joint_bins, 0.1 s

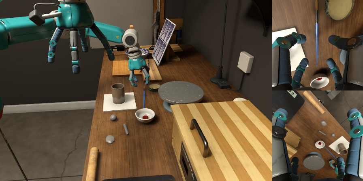R joints 121 15 -76 63 117 -97 -15, 412 78 1161, 0 0 -100, 0 100 0, 126, tips 0 -73 123, 72 0 123, 0 72 123, -72 0 123. L joints 72 64 -80 59 -83 64 47, 594 484 884, 20 -1 -98, 77 62 15, 59, tips 0 35 123, 36 0 123, 0 -37 124, -37 0 123. Torso joints 439. Camera 512 -424 1339, 5 87 -49, 100 -7 -2

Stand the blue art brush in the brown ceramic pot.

128 128 128 128 128 128 128 255 128 128 128 128 128 128 128 128 128 128 128 128 125 121 128 117 129 125 123 85 128 123 126 119 128 126 128 137 126 137 128 126 128
